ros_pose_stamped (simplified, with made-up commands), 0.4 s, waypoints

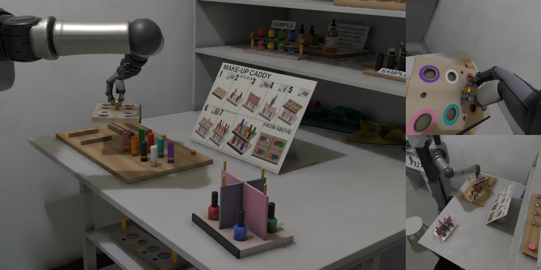R 446 -133 932, 1 -1 -100, 13 99 -1, 13, tips 13 27 104, 20 51 105, 5 55 105, -9 35 47. Base. Camera -838 -1145 1327, 84 46 -30, 48 -88 2
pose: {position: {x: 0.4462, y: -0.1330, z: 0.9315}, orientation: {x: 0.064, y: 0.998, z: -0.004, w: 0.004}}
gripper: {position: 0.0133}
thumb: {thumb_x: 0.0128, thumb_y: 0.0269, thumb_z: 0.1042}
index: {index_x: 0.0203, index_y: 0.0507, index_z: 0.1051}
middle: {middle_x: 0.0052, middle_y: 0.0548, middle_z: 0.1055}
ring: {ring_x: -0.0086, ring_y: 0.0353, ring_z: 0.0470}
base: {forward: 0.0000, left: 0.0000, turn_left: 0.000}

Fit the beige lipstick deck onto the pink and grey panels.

pose: {position: {x: 0.3987, y: -0.2459, z: 0.9629}, orientation: {x: 0.310, y: 0.951, z: -0.009, w: 0.004}}
gripper: {position: 0.0000}
thumb: {thumb_x: 0.0139, thumb_y: 0.0416, thumb_z: 0.0992}
index: {index_x: 0.0191, index_y: 0.0448, index_z: 0.1032}
middle: {middle_x: 0.0047, middle_y: 0.0461, middle_z: 0.1018}
ring: {ring_x: -0.0089, ring_y: 0.0355, ring_z: 0.0467}
base: {forward: 0.0000, left: -0.0001, turn_left: 0.000}
